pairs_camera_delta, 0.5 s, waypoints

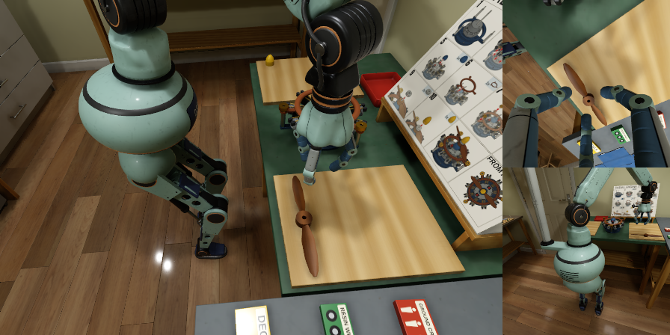R 128 -2 559, 4 66 75, 54 62 -57, 50, tips 0 -33 146, 29 17 147, -29 17 146. Base. Camera 1342, -4 -67 -74

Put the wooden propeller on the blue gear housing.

position x=-14 y=+83 z=+15 rotation rx=-0.7 ry=-3.9 rz=-4.4 grip=-1 thumb thumb_x=+0 thumb_y=+0 thumb_z=+0 index index_x=+0 index_y=+0 index_z=+0 middle middle_x=+0 middle_y=+0 middle_z=+0 | base forward=+0 left=+0 turn_left=+0.0
